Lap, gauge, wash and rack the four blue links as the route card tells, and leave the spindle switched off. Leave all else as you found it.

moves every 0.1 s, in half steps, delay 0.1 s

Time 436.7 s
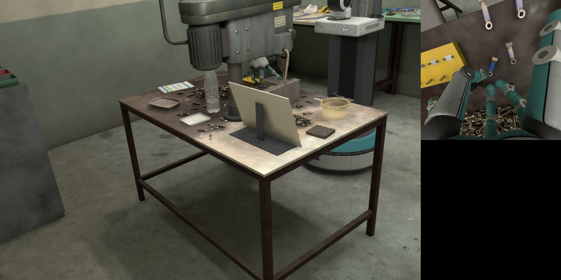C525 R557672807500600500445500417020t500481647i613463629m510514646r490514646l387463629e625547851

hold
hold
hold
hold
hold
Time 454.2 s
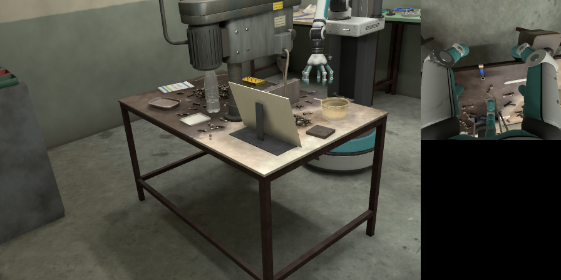C525 R630666764495598479458479412123t500428647i565479647m541556647r460554647l435479647e662526833

R510500509476572491500t500508500i490504500m494491500r507490500l510503500
R506500513475572489500t500508500i490504500m494491500r507490500l510504500
R505498513477568489500t500508500i489504500m493491500r507490500l510504500
R502496512480558490500t500508500i489503500m493491500r507491500l511504500
R502496512483546493500t500508500i489503500m493491500r507491500l511504500
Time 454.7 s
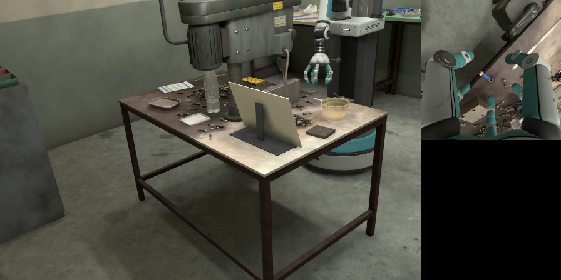C525 R631666766485593465412472463093t500440647i550484647m531543647r471540647l450484647e665522836

R500496513485542493500t500509500i489504500m493491500r507490500l512504500
R500496513485544493500t500510499i488504499m493490499r507490499l512504499
R499498511480546492500t500511499i488504499m493490499r507490499l512503499
R499500511478548493500t500511500i488504500m493490500r507490500l511503500
R503502509475554489500t500511500i489504500m493490500r507491500l511503500
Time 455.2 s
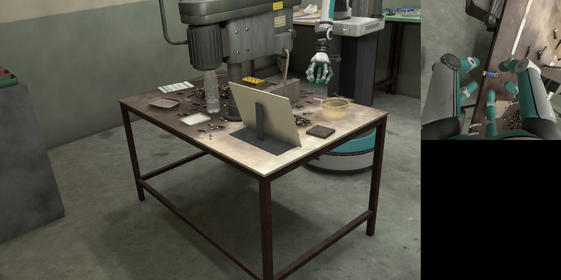C525 R631666768475588459403476509060t500455646i533489646m521529647r481526646l467489647e667520836

R506504506470560487500t500511500i489503500m493490500r506491500l511504500
R506506504468560488500t500511500i494502500m493491500r503496500l506502500
R506504504466560488500t500511500i494502500m496495500r503496500l506502500
R506502506464558487500t500511500i496501500m497497500l504501500
R504502507464556487500t500506500i498500499m499498499r501499500l502501499
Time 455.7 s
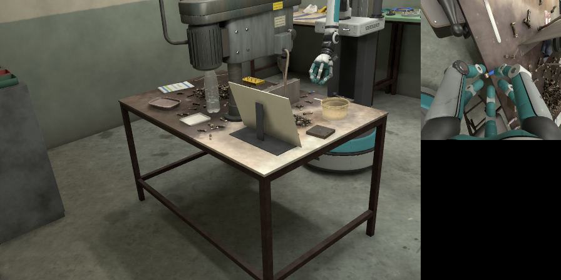C525 R632667769460579453423498564031t500472647i522493647m513517647r487517647l478493647e670522833

R504500507462554488500t500506497i490503495m494492495r506492495l511504495
R506500511460554488500t500501500i499500500m500499500r500499500l501501500
R506498511458550489500t500502500m501501500l499500500
R506494511456548490500t500505499i496502498m497496498r503496498l504501498
R506492513454546488500t500512494i485505491m491487491r509488491l515504491
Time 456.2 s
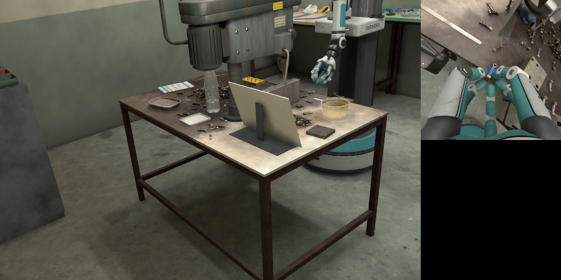C525 R633667770444566450464535586023t500478646i518494646m511515646r489514646l482495646e674526828

R508492512454544490500t500501501i502500501m501502501r499502501l498499501
R506502511459536491500
R502512506466528493500
R496530501478516497500l496499502
R495542498489506499500
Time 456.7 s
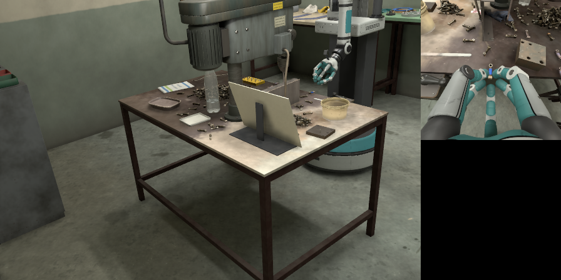C525 R633668772432552449497568574022t500481647i518494646m511515646r489515646l482494646e679533822

R495538498
R496526499
R498514501500500500500
hold
hold
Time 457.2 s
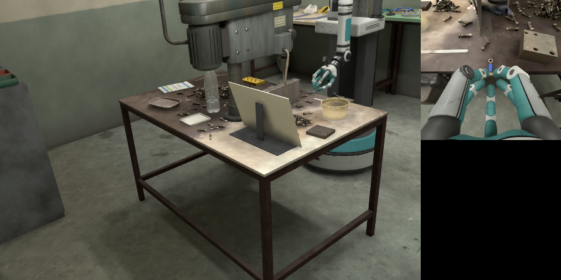C525 R632676772431551449498570572023t500480647i519494647m511516646r489516646l481494646e678543816

hold
hold
hold
hold
hold
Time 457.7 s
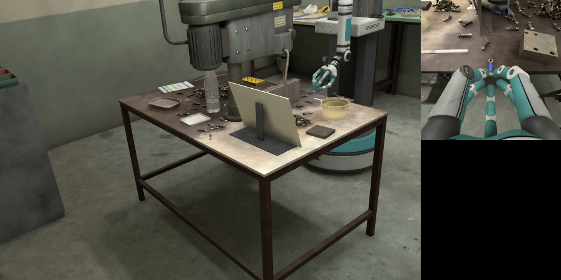C525 R632676772431551449498570572023t500480647i519494647m511516646r489516646l481494646e678543816

hold
hold
hold
hold
hold
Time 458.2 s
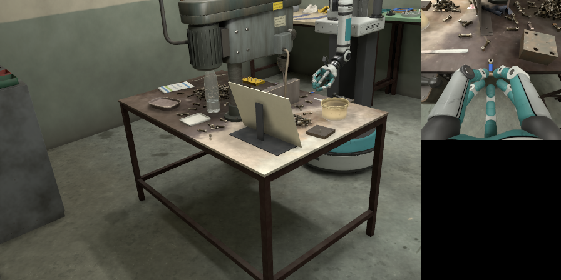C525 R632676772431551449498570572023t500480647i519494647m511516646r489516646l481494646e678543816

hold
hold
hold
hold
hold
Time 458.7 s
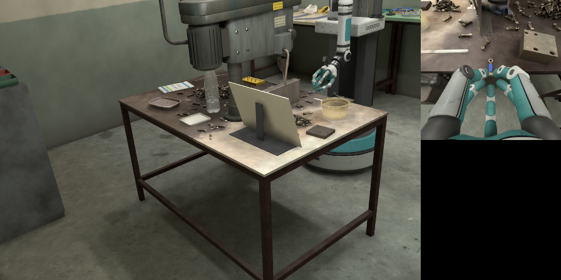C525 R632676772431551449498570572023t500480647i519494647m511516646r489516646l481494646e678543816

hold
hold
hold
hold
hold
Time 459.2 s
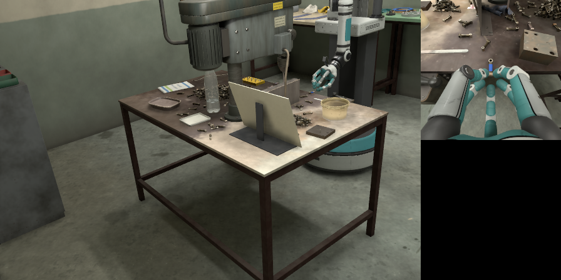C525 R632676772431551449498570572023t500480647i519494647m511516646r489516646l481494646e678543816

hold
hold
hold
hold
hold
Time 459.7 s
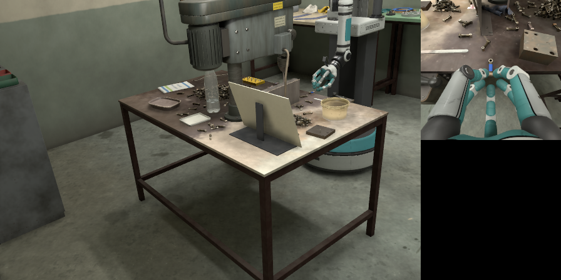C525 R632676772431551449498570572023t500480647i519494647m511516646r489516646l481494646e678543816

hold
hold
hold
hold
hold
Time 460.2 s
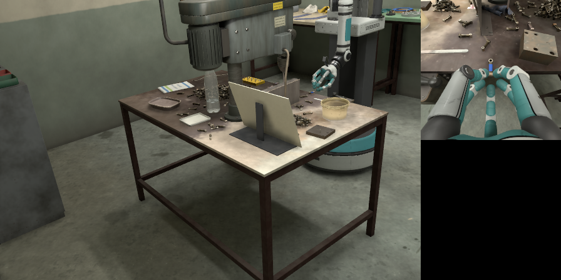C525 R632676772431551449498570572023t500480647i519494647m511516646r489516646l481494646e678543816

hold
hold
hold
hold
hold
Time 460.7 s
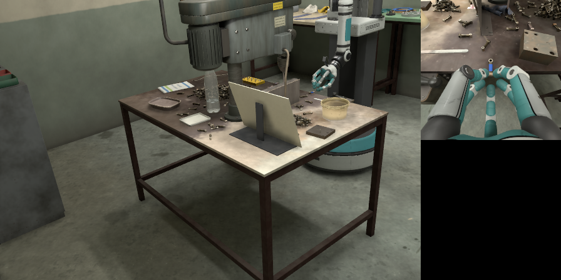C525 R632676772431551449498570572023t500480647i519494647m511516646r489516646l481494646e678543816

R496504499
R490512495
R483518489
R481520487502500499500
R484516491
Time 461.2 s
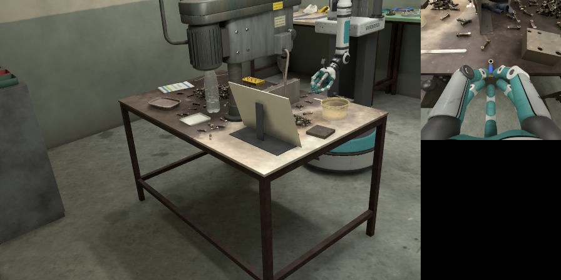C525 R629679769431551449498569572023t500480647i519494647m511516646r489516646l481494646e676546816

R489508493
R495502498
R498498501
hold
hold
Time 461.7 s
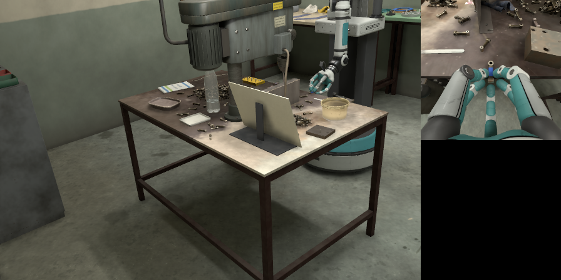C525 R627681768431552449498569572023t500480647i519494647m511516646r489516646l481494646e674548815

hold
hold
Rt500501500i499500500
Rt500505500i496501500m498497500r502497500l503501500
Ri495501500r503496500l504502500
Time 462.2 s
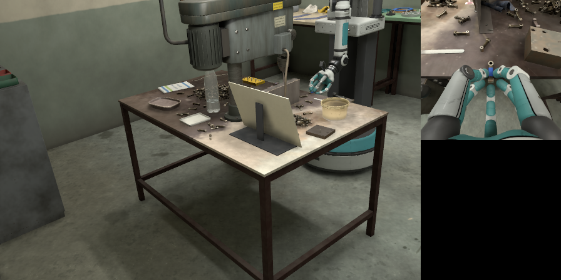C525 R627681768431552449498569572022t500481647i518494647m511516646r489516647l481494646e674548815

Rt500506500i495501500m498496500r503496500l504502500
Rt500506500i495502500m497496500r503496500l505502500
Rt500501500i495502500r503496500l505501500
Ri499500499m497496500r503496500l505501500
Rt500499499m498498500r503495500l505502500
